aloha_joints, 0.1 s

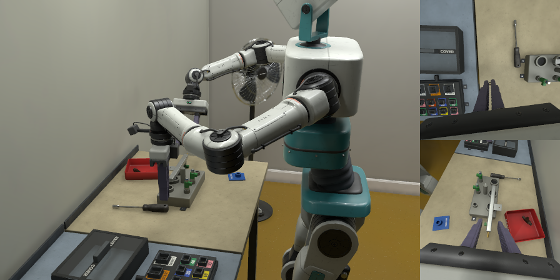R joints 79 53 -94 87 -66 59 -64, 504 -180 889, 2 55 -84, 100 -4 0, 44. L joints 69 49 -73 101 -103 94 55, 465 244 903, 0 0 -100, 8 -100 0, 7. Torso joints 393. Base. Camera 91 1486 1588, 17 -91 -37, -98 -19 0
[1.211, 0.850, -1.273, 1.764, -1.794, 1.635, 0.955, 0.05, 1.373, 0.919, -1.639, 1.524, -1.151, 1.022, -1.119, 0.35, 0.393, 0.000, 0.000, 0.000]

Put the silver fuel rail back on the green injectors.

[1.211, 0.850, -1.273, 1.764, -1.794, 1.635, 0.954, 0.00, 1.363, 0.907, -1.642, 1.519, -1.157, 1.010, -1.116, 0.32, 0.393, 0.000, 0.000, 0.000]
